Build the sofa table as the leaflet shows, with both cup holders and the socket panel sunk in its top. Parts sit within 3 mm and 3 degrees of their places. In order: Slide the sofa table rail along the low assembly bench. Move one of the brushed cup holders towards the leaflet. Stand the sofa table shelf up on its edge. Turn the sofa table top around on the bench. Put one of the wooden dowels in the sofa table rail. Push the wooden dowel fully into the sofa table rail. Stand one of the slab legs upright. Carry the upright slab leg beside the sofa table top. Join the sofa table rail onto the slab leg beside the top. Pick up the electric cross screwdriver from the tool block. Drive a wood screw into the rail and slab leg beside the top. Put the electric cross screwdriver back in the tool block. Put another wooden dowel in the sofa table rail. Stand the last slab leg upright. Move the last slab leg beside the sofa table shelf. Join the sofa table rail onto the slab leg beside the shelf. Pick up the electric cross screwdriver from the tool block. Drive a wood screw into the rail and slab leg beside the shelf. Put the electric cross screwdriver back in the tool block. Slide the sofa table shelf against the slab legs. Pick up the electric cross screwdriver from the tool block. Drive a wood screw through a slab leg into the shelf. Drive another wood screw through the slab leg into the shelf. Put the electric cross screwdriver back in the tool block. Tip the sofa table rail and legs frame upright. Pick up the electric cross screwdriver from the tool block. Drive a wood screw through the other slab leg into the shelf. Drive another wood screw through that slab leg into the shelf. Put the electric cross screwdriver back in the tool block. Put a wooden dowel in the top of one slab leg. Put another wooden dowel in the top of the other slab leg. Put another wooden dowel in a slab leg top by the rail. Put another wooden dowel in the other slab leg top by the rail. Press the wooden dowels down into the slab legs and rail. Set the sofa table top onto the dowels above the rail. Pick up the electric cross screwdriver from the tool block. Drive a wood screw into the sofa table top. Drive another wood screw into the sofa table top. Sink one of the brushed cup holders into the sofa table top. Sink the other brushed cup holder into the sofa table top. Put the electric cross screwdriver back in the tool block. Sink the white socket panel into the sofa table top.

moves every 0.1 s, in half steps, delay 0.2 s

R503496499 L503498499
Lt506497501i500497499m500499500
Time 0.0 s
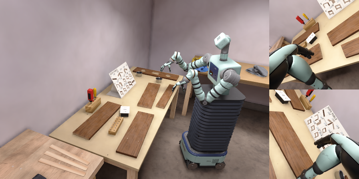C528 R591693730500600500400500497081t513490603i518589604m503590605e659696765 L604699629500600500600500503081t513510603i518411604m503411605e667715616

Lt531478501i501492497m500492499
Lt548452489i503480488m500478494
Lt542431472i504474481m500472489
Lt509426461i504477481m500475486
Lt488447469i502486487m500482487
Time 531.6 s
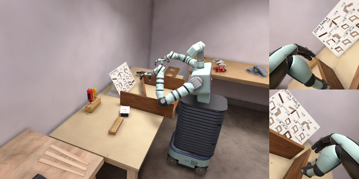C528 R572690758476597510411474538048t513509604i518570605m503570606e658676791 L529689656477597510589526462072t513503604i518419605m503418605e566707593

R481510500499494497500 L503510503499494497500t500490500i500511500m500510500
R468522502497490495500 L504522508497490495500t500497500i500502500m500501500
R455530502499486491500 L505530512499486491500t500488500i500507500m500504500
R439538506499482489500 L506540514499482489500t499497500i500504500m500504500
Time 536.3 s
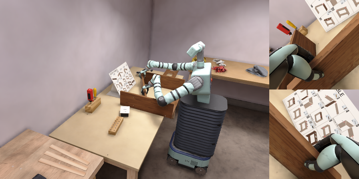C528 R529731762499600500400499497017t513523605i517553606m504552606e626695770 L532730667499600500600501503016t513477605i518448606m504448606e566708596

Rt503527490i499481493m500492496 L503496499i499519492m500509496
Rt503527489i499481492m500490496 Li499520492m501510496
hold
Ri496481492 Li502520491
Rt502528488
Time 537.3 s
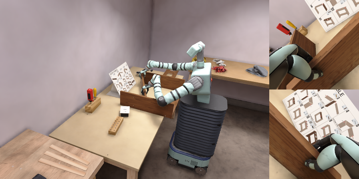C528 R529731762499600500400499497013t513525604i521550605m503551605e626695770 L532731667499600500600501503013t512474604i514449605m504448605e566708596

R515486499500506500500 L494484498500506500500
R524486497500512500500 L490486499500510500500
R534488498500516500500t504527488i496480491 L484488499500516500500
R539488496500518500500 L479492500500518500500
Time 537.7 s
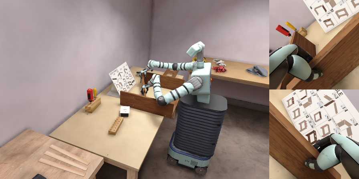C528 R531730761500600500400500501013t513525604i521550606m503551605e627695771 L530729667499600500600501499013t512475605i514449605m504449605e565708595

R541492496500518500500 L477492501500518500500
R539494496500518500500 L478492503500520500500
R537494495501518498500 L478492503500518500500
R531494495499516497500 L482494503500514500500
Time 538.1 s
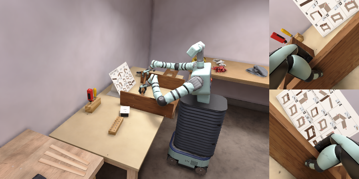C528 R539729761499600500401499515013t513525604i516550605m503551605e633696775 L525729667500600500599500485013t512474605i514449605m504449605e565706594

R522496497500512500500 L489494501501510503500
R513494498500506500500i501481492 L496492499501506503500
L501492498
L501494498
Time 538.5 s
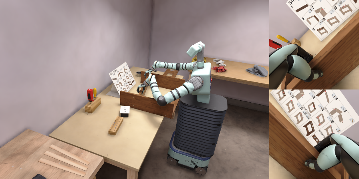C528 R545729760499600500403499525013t513525604i516550605m503551605e638697778 L521729668500600500597500475013t512474605i514449605m504449605e564705593

hold
hold
R506494500500504500500 L498494499500502500500t503471487i503521491m500510495
R511494497502506501500 L493494502500506500500
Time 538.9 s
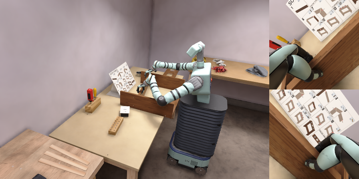C528 R545729760500600500403500525013t513525604i514550605m503551605e638697778 L521729668500600500597500475013t512474605i514449605m504449605e564705592

R518494497502510501500 L488494505500508500500
R520494496500512500500 L484494505501510503500
R518496495500510500500t503527488 L486496504501510503500
R516496495500510500500 L491496503500508500500
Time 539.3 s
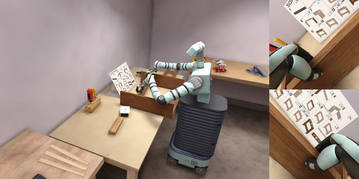C528 R547729759499600500405499530013t513525604i514550605m503551605e639697779 L519729669500600500595500470013t512474605i515449605m504449605e564705593

R514496496500508500500 L493496502500506500500
R511496497500506500500 L495496503500506500500
R511496497500506500500 L495496503500506500500
R511496497500506500500 L495496503500506500500
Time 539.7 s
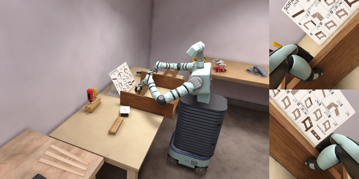C528 R550729758499600500407499536013t513525604i514550605m503551605e640698779 L516729670500600500593501464013t512475605i515449605m504449605e564704593

R511496497 L497494501
R509494499501504498500t502527489 L500494500
R504494499
hold
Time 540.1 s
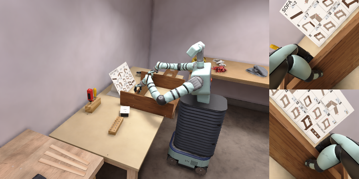C528 R552729758499600500408499539013t513525604i514551605m503551605e641698780 L514729671500600500592500461013t512475605i515449605m504449605e564704594

hold
R504494499 L503494499501502503500
R504496499501500503500 L503496499
R504498499 L503498499
R504500501 L503500499
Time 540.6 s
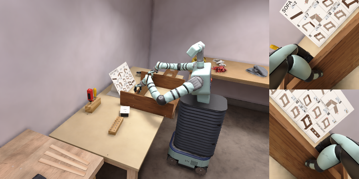C528 R552729758500600501408499540013t512525604i514550605m503551605e641698779 L514730671499600501592501460013t512475605i515449605m504449605e564704594

hold
R502498501 L503496499
Rt501527488i503481491 L503496499
hold
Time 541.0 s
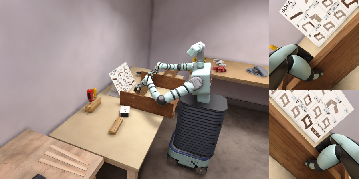C528 R552730758499600501408498540013t513525604i514550605m503551605e642699779 L514731671499600501592501460013t512475605i515449605m504449605e564705594

Lt502471487m500510495
hold
R504496501t501521492i503484493m500493497 L503498499t501477491i502517493m500507497
Rt500507498i501495498m500498499 Lt500492498i501505498m500503499
Rt500499500i499500500m500501500 Lt500501500i499500500m501500500
Rt499499500i498501500m500501500 Lt500501500i498499500m501499500
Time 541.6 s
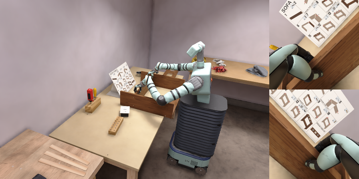C528 R552731758499600501408498540014t513525604i516550605m503551605e642699779 L514731671499600501592502460013t512475605i517449605m503449605e564705594

Rt499499500i499502500m500502500 Lt500501500i499498500m500498500
Rt499498500i499502500m500502500 Lt500501500i499498500m500497500
Rt500495500i499506500m500505500 L503496499t500505500i499494500m500494500
Rt500491500i501511500m500511500 Lt500510500i501489500m500489500
Rt501488500i501515500m500515500 Lt500513500i501485500m500485500
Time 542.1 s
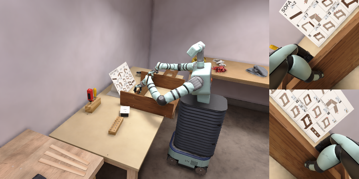C528 R552730758499600501408498540018t512522604i514553605m503553605e642699779 L514731671499600501592501460018t512477605i515447605m504446605e564705594

Ri503512500 Li502489500m500489500
Ri503506500 Li502494500
Rt500498500 Lm500499500
hold
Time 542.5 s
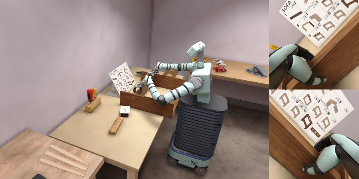C528 R552730758499600501408498540044t513511605i515567605m503568605e642699779 L514731671499600501592501460045t512489605i516432606m504432605e564705594

hold
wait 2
R501486498 L503486499
R503472499 L503472499
R503456499 L503456499
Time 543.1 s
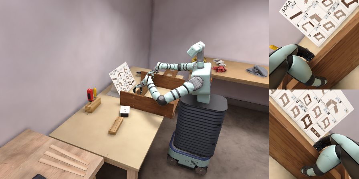C528 R552730758499600501408498540048t513509604i517569605m503570605e642699779 L514731671499600501592501460048t512491605i517431606m504431605e564705594

R503446499 L502444501
R503452499 L502450501
R503468499 L503466499
R500480500 L501482498
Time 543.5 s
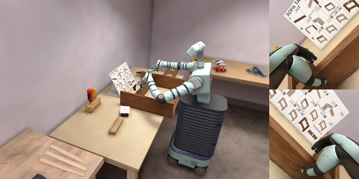C528 R552722758498600501408498540048t513509604i517569605m503570605e640695780 L514722671499600501592502460048t512491605i517430606m504431605e562701594

hold
R503496499
hold
L503494497
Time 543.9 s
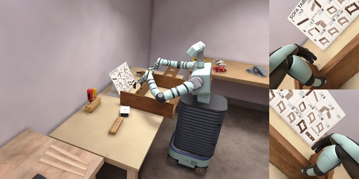C528 R552718758499600501408498540048t513509604i517569605m503570605e639693781 L514718671499600501592501460048t512491605i517430606m504431605e561699595

R507490498501500503500 L506488494501500503500
R513480498501500504500 L511482491503498505500
R522468497502498507500 L519470485502498507500
R532458498504498508500 L524456476503500509500
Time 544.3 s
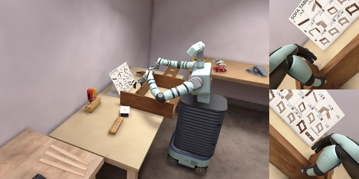C528 R553717758497600501408497540048t513509604i517569605m503570605e640692781 L515717670498600502592503460048t512491605i517430606m504431605e561698594

R541446496505500510500 L531444470505500512500
R546434496506500514500 L537434464506500513500
R549430497506498514500 L540430462506498514500
R550432495506498514500 L540432462506498514500
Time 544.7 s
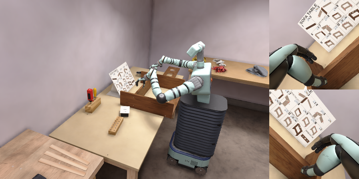C528 R560707757490599505409489539048t513509604i517569605m503570605e645689785 L520707665489599505591512461048t512491605i517430606m504431605e562696587

R541442496506500513500 L533440469505500512500
R532452498503500509500 L527452475503500509500
R523464499502500507500 L519466481503500505500
R515478499 L512478489501500503500
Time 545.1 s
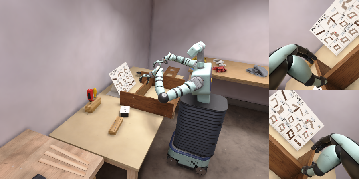C528 R569694757479597509410477538048t513509604i517569605m503570605e653682789 L528693657478597509590523462048t512491605i517430606m504431605e563689578

R509488499502500501500 L506488494
hold
hold
hold
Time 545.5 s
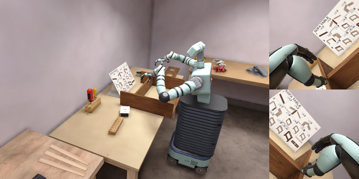C528 R572690757476597510411474537048t513509604i517569605m503570605e656678791 L529690655476597510589526463048t512491605i517430606m504431605e564686575

B501505503
B503515509
B504526516
B506536522
B507544526
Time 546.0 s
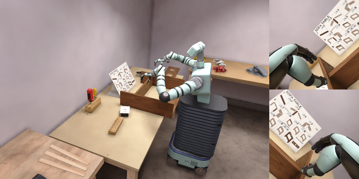C528 R570690755476597510411474536048t513509604i517569605m503570605e652678788 L529689652476597509590526464048t512491605i517430606m504431605e563686571

B508552530
B509558535
B509561537
B509563538
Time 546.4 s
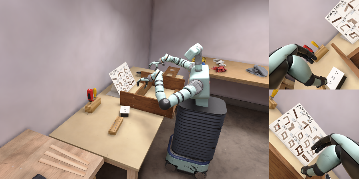C528 R551690728476597508408474529048t513509604i517569605m503570605e632678769 L518690623476597508592526471048t512491605i517430606m504431605e561686545

B510564539
B510562537
B509559535
B508553532
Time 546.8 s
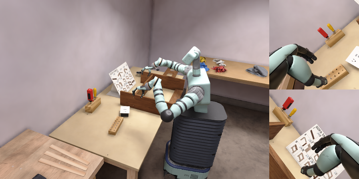C528 R529690688475597505405474518048t513509604i517569605m503570605e605678739 L509690580475597505595526482048t512491605i517430606m504431605e560686508

R505496504 B507546528
B506538523
B505529517
B503518511
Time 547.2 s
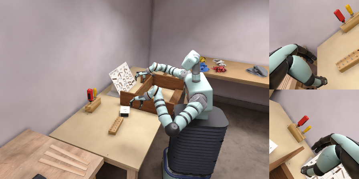C528 R514690652475597503404474508048t513509604i517569605m503570605e584678710 L505690542475597503596526492048t512491605i517430606m504431605e563686477

B501508505
B503505504
L504494508 B509510507
B516518513
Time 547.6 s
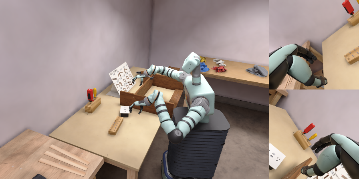C528 R510690638474597502403474505048t513509604i517569605m503570605e578678699 L505690528475597502597526495048t512491605i517430606m504431605e565685465

B522526519
B528533524
R501494492500500500500 B533540528
B536544531
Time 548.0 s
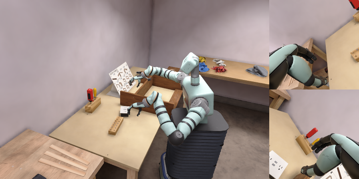C528 R501690627474597500403474501048t513509604i517569605m503570605e565679689 L500689517474597500597526499048t512491605i517430606m504431605e563686455

B538547534
B540550536
B541551536
B540550536
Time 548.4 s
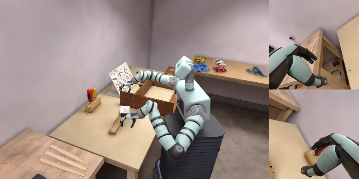C528 R480690594474597498404474492048t513509604i517569605m503570605e539678662 L490690484475597498596526508048t512491605i517430606m504431605e558686429

B539548535
R506496502 B536544532
B532539528
B527533524
